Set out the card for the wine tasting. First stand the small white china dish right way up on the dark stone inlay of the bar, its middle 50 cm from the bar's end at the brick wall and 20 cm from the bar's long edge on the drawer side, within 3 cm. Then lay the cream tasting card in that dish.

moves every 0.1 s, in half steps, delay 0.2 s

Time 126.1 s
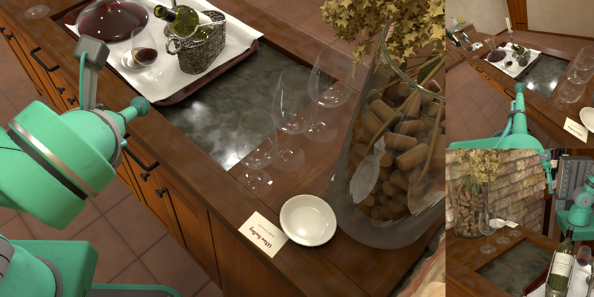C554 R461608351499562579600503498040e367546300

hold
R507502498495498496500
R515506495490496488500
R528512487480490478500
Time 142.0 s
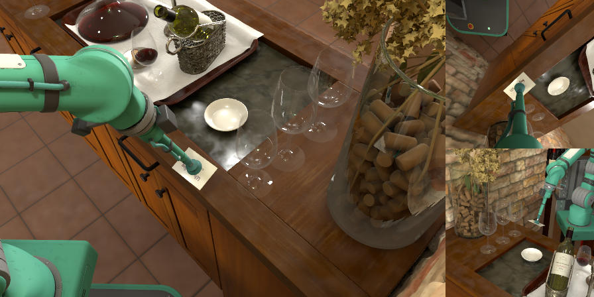C554 R478655358530594519477487597000e383546293

R535500599503498510500e576502561
R532502588497498514500
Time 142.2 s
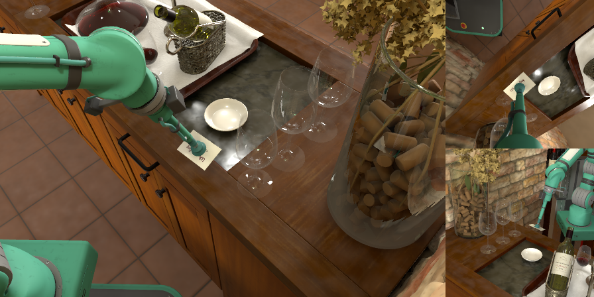C554 R481655369528594520477486596000e391545299

R526504575492500516500
R525508568490500516500
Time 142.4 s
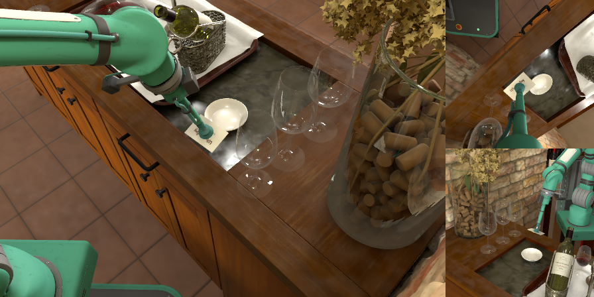C554 R485655379522596519477486596000e400546307

R525516568491500514500
R525522568491500514500
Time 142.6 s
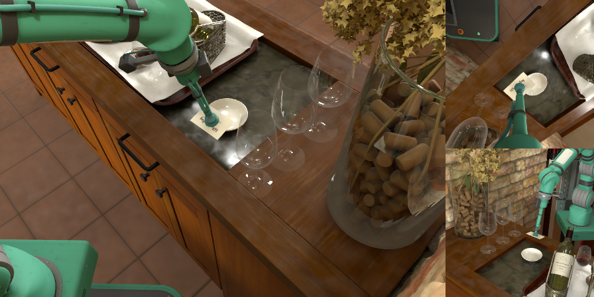C554 R487656387516598514478489597000e409548315

R522530563492500512500
R518542551495500507500
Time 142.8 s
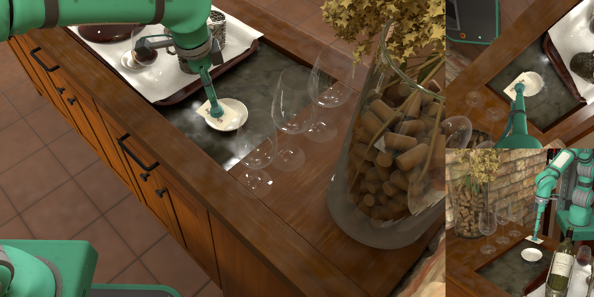C554 R490659395511599510479492597000e416552324

R513544534
R507536517500500500500
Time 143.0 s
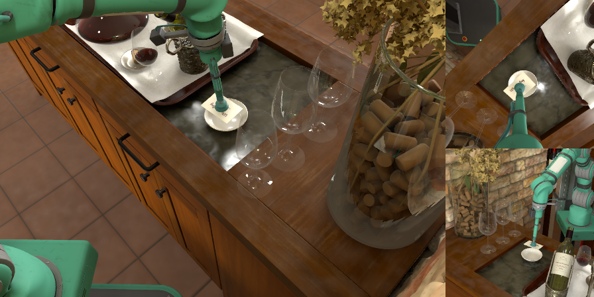C554 R492664401507599507479494598000e422556331

R502528505
R500522500
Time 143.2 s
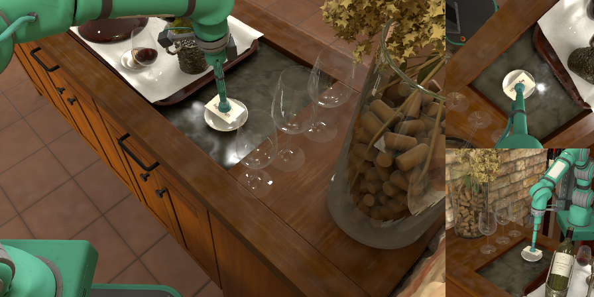C554 R493668403507600507479494598000e424558333

R499514497
Re493520491
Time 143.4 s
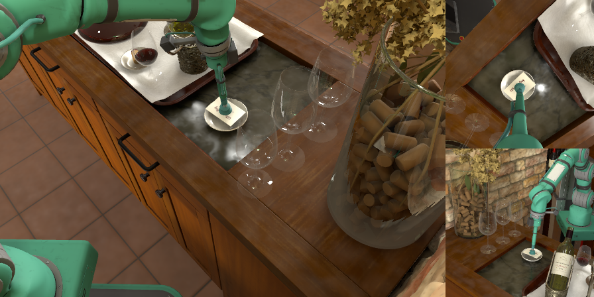C554 R493671403507599507479494598000e425559334

hold
hold
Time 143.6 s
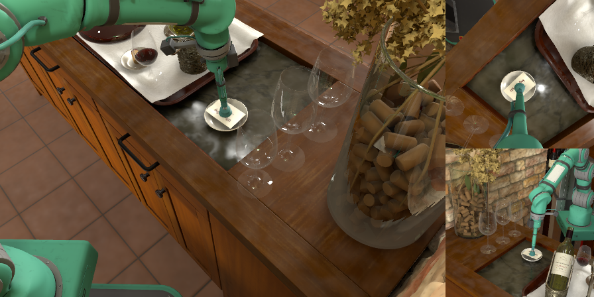C554 R493671403507599507479494598000e425559334

R500498500501500498530
hold
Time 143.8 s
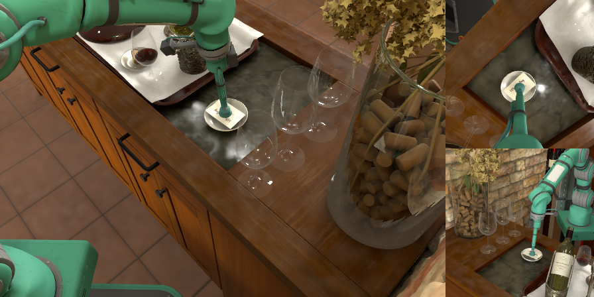C554 R493671403507599507479494598000e425559334

hold
hold
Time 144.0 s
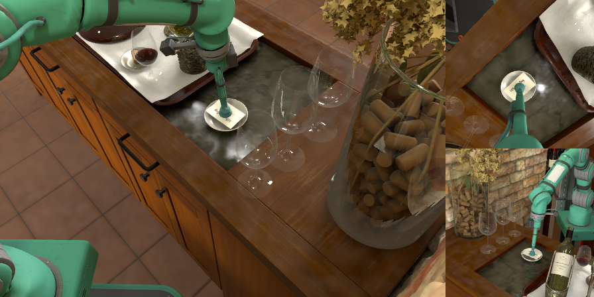C554 R493671403508599508479494598000e425558334

hold
hold
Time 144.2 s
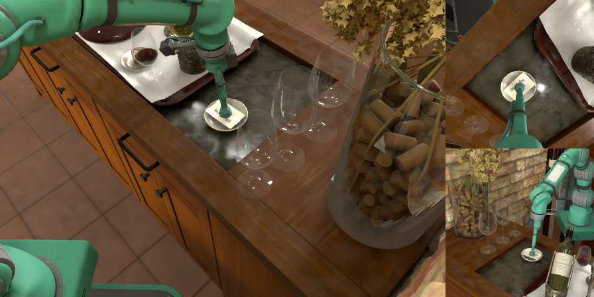C554 R493671403508599508479494598040e425558334

hold
R500490500
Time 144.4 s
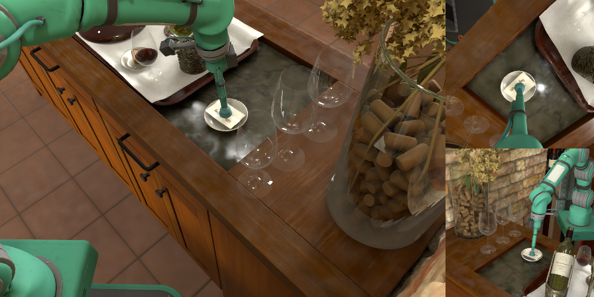C554 R493671403508599508479494598040e425558334

R499480497503500499500
R495464496506500496500
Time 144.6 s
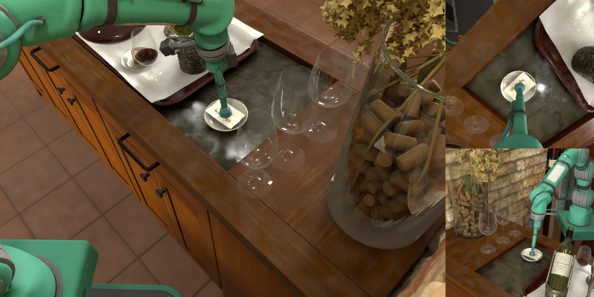C554 R493671403508599508479494598040e425558334

R493450491507500492500
R483434483508500490500
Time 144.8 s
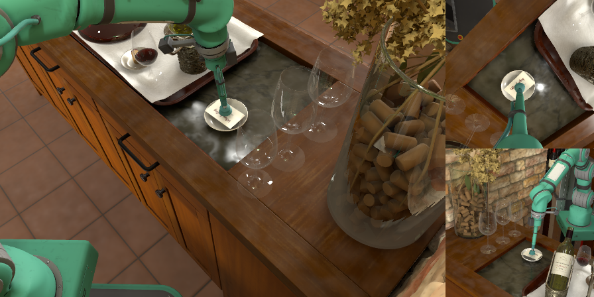C554 R493667403509599510479492597040e422557331

R473424474510500489500
R463422466513500488500
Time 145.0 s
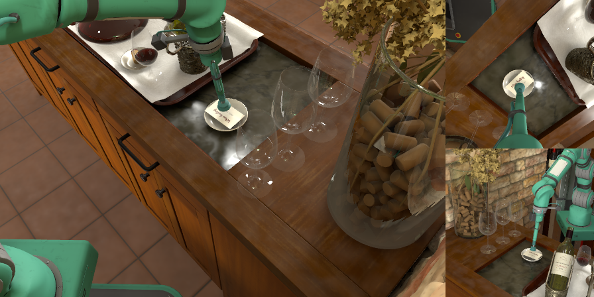C554 R491660401513598513479490597040e417553326

R457428459513500488500
R457434459510500489500
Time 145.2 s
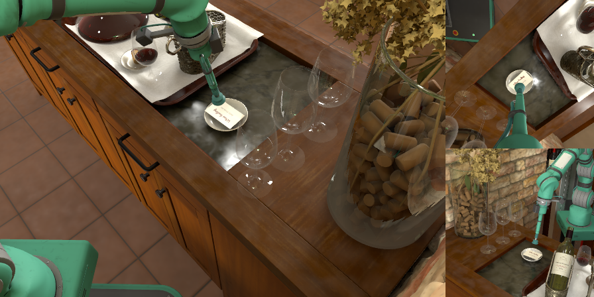C554 R487652397518597518478486597040e409549318

R461440461510500491500
R472456471507500492500
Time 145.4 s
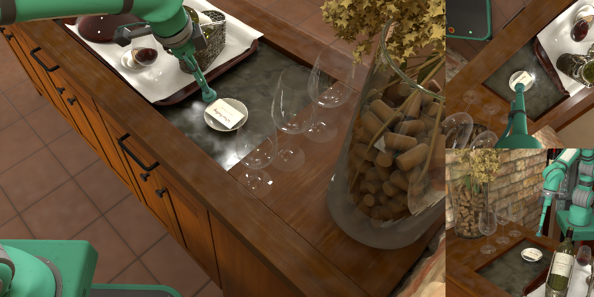C554 R482644393523595523477482596040e400546309

R481472481504500495500
R492486493
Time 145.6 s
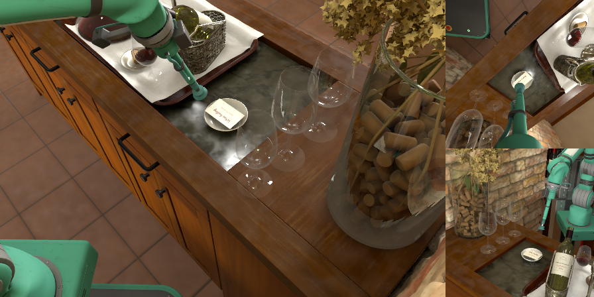C554 R479639389526593526477480595040e394545302

R499494497
hold
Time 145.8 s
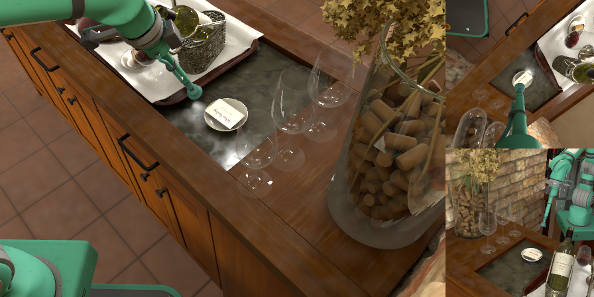C554 R478638388527592527476479595040e392545300

hold
hold
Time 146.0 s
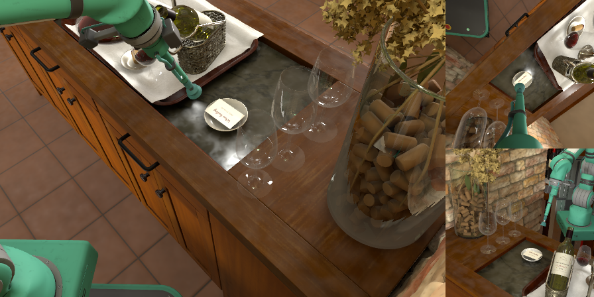C554 R478638388527593527476479595040e392545301

hold
hold
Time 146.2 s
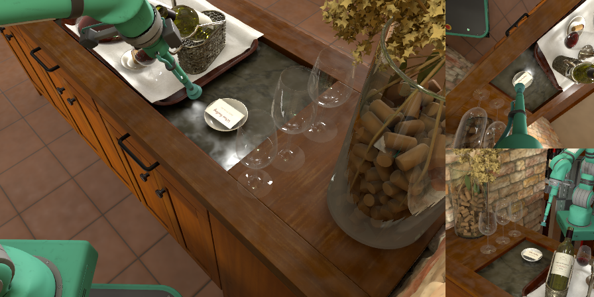C554 R478638388526593527476479595040e392545301

hold
hold
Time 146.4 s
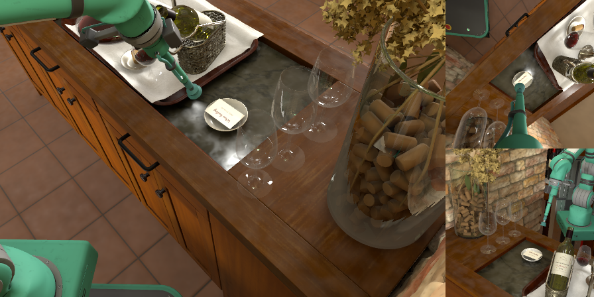C554 R478638388526593527476479595040e392545301

hold
hold
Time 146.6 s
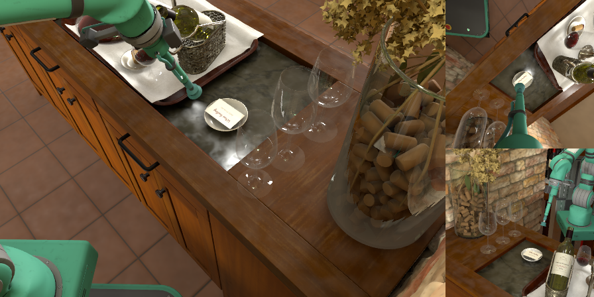C554 R478638388526593527476479595040e392545301

hold
